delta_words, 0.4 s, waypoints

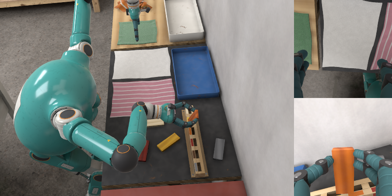R 119 1050 839, 97 26 2, -4 24 -97, 35, tips 0 -25 145, 12 26 146, -12 26 146. L -134 984 1399, 0 100 0, 5 0 -100, 126, tips 0 75 145, 12 -74 147, -12 -74 147. Base. Camera 1201, -6 74 67, 100 8 0

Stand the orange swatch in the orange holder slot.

R left 12 down 6 near 5 tipnear 14 ccw 2 tipright 14 close 15t500516495i500487497m500488497 L right 0 B500500500
